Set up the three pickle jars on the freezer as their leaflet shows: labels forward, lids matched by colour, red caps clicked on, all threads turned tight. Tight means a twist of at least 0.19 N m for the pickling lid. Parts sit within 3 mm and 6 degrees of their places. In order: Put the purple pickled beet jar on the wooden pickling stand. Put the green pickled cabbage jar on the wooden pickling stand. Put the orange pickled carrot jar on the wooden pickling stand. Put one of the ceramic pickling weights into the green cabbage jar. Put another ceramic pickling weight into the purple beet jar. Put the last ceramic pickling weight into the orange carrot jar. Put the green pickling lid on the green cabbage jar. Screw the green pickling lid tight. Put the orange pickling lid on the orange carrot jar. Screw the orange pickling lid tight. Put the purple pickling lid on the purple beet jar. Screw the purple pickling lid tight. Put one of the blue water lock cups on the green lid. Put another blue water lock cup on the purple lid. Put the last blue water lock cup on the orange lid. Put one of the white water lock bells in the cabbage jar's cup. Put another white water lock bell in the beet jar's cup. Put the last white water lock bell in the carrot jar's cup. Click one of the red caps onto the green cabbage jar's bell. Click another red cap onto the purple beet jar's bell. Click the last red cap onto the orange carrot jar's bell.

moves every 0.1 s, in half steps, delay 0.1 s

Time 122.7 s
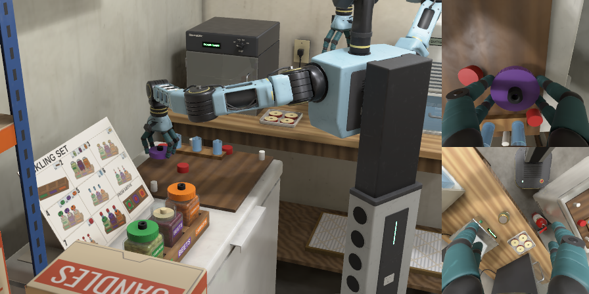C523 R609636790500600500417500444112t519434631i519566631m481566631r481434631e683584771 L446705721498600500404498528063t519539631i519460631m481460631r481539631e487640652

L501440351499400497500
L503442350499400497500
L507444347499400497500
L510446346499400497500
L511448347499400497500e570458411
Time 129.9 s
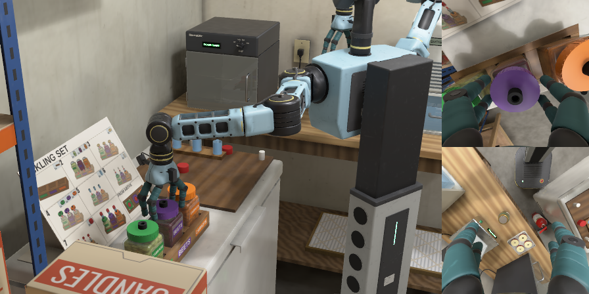C523 R609636789500600500417500444112t519434631i519566631m481566631r481434631e683584771 L463691593500600500546500589077t519547631i519453631m481453631r481547631e538629601

L503498499500364500500
L502498501500364500500
L502498501500364500500e500496500
L502498501500364500500
L502498501500362500500
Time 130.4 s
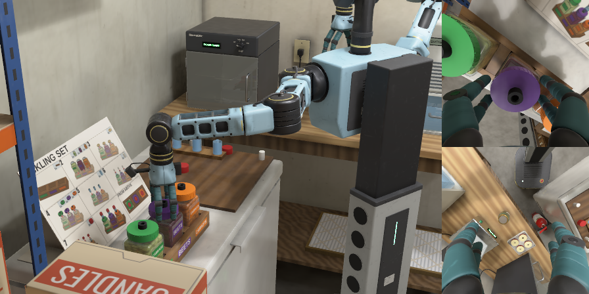C523 R609636789500600500417500444112t519434631i519566631m481566631r481434631e683584771 L463691593500600501458499591077t519547631i519453631m481453631r481547631e538628601

L502498501500362500500e502492501
L502498501500362500500
L502498501498364499500e502496501
L502498501498364499500
L502500501500364500500e496498500
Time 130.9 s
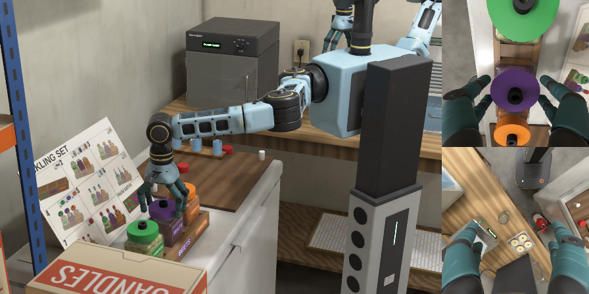C523 R609636789500600500417500444112t519434631i519566631m481566631r481434631e683584771 L463690593500600500401500511077t519547631i519453631m481453631r481547631e538627602

L502500501500364500500
L502498501500364500500
L502498501500364500500e497494501
L502498501500362500500
L502498501500362500500
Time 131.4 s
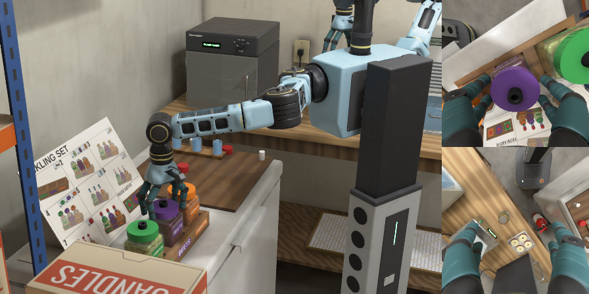C523 R609636789500600500417500444112t519434631i519566631m481566631r481434631e683584771 L463691593500600500446500416077t519547631i519453631m481453631r481547631e538625602

L502498501500362500500e499490502
L503498499500364500500
L502498501500364500500e497496501
L502498501500364500500
L502500501500370500500
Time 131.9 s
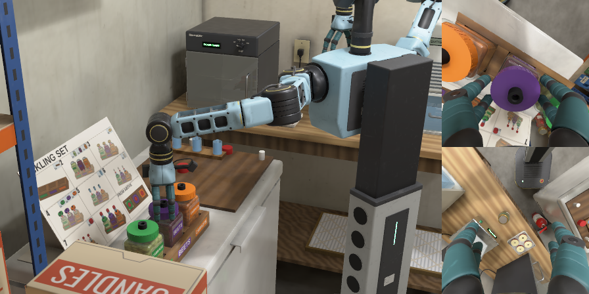C523 R609636789500600500417500444112t519434631i519566631m481566631r481434631e683584771 L463690593500600500535500406077t519547631i519453631m481453631r481547631e537623602

L503500499500408500500
hold
hold
L502498501500496500500t500494500i500506500m500506500r500494500
Lt500488500i500512500m500512500r500488500
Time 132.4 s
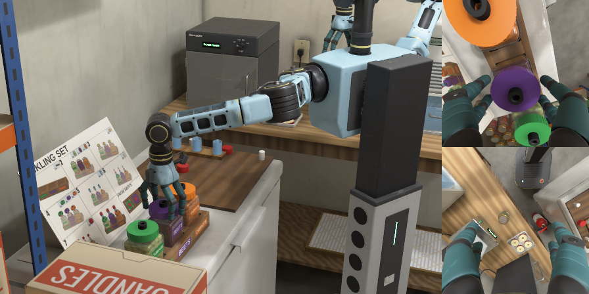C523 R609636789500600500417500444112t519434631i519566631m481566631r481434631e683584771 L463691593501600500576499435077t519546631i519453631m481454631r481547631e537622603

Lt500488500i500512500m500512500r500488500
Lt500499500i500502500m500502500r500498500
L502498501t500497500i500506500m500506500r500494500
Lt500494499i500511499m500511499r500490499
hold
Lm500510499
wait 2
L502498501500546500500e505512498
L502498501500590500500
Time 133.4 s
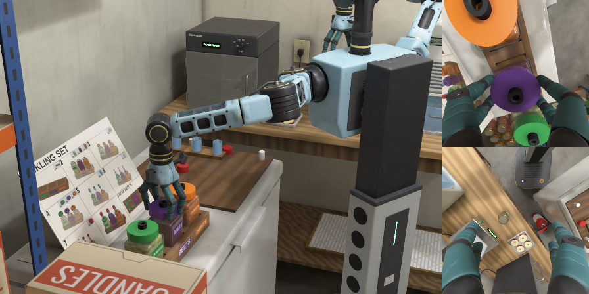C523 R609636789500600500417500444112t519434631i519566631m481566631r481434631e683584771 L463691593501600500575499434064t519540631i519460631m481461631r481540631e537622602

L502498501500624500500
L502498501500634500500e505510498
L502498501500636500500
L502498501500636500500
L502498501500636500500e501512498
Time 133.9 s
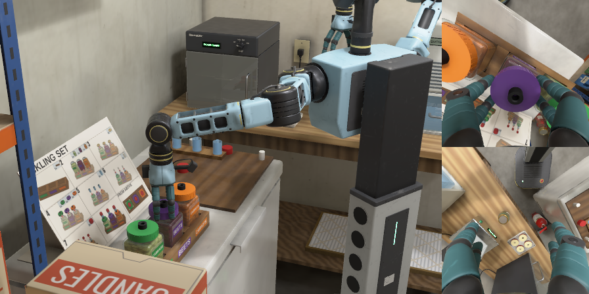C523 R609636789500600500417500444112t519434631i519566631m481566631r481434631e683584771 L463691593500600500494500400064t519540631i519460631m481461631r481540631e538624602

L502498501500638500500
L503498499500638500500
L503498499500638500500e501512498
L502498501500636500500
L502498501500636500500
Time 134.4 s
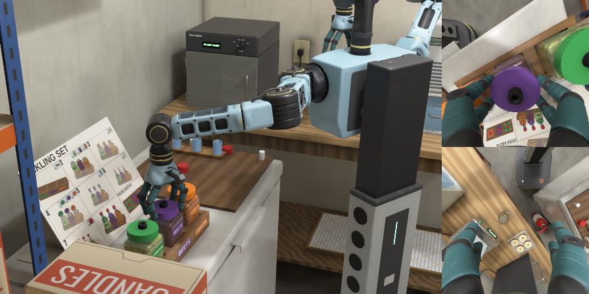C523 R609636789500600500417500444112t519434631i519566631m481566631r481434631e683584771 L463691593500600500408500462064t519540631i519460631m481461631r481540631e538627602

L502498501500636500500e503510499
L502498501500636500500
L502498501500638500500
L502498501502638501500e503510499
L502498501502638501500
